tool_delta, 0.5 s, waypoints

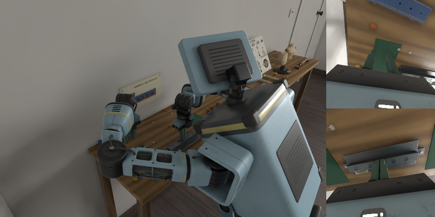R 94 776 957, 0 100 0, 71 0 71, 1. L -166 722 871, 1 100 0, 71 0 70, 30. Base. Camera 1623, 0 53 85, 100 1 0

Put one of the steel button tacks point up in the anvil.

R500500506500500500499 L500500500
